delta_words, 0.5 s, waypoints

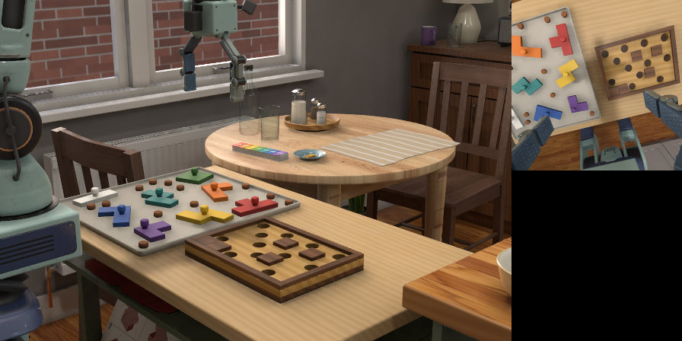R -88 276 1440, 0 100 0, 65 0 -76, 138. Base. Camera 578, 0 29 96, 100 1 0

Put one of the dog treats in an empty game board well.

R left 8 down 27 away 26 close 40 B500500500
